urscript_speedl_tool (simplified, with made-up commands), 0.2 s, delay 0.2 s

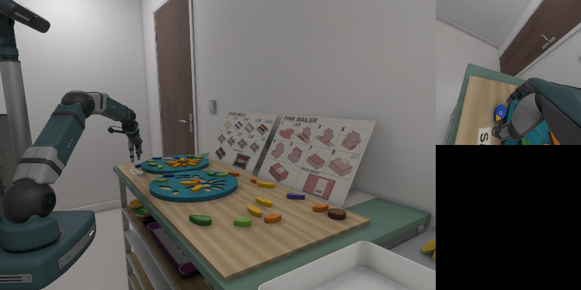R -417 302 1383, -2 100 -9, 13 10 99, 36, tips 15 12 125, 15 82 125, 6 43 74. Base. Camera 362, 0 17 98, 100 3 0

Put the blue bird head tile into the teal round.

speedl(in_tool([0.000, 0.001, 0.006, 0.00, 0.00, 0.00]), a=5)
rq_move(159)
set_thumb([0.000, 0.000, 0.000])
set_index([0.000, 0.000, 0.000])
set_middle([0.000, 0.000, 0.000])
set_base([0.000, 0.000, 0.00])
